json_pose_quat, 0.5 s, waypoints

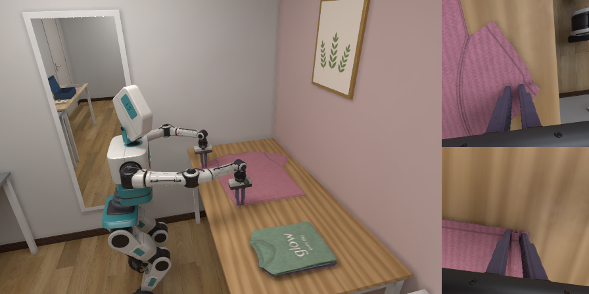R 644 -214 15, 1 0 -100, -100 0 -1, 20. L 515 295 15, 0 0 -100, -100 0 0, 14. Base. Camera 237 -1546 1050, 20 88 -43, 97 -23 -3
{"right": {"position": [0.644, -0.214, 0.015], "rotation": [0.002, -0.708, 0.707, -0.002], "gripper": 0.020}, "left": {"position": [0.515, 0.295, 0.015], "rotation": [0.001, 0.708, -0.706, 0.000], "gripper": 0.014}, "base": [0.000, 0.000, 0.000]}

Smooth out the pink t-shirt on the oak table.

{"right": {"position": [0.654, -0.214, 0.011], "rotation": [0.003, -0.707, 0.707, 0.002], "gripper": 0.005}, "left": {"position": [0.525, 0.295, 0.011], "rotation": [0.001, 0.708, -0.707, -0.001], "gripper": 0.002}}
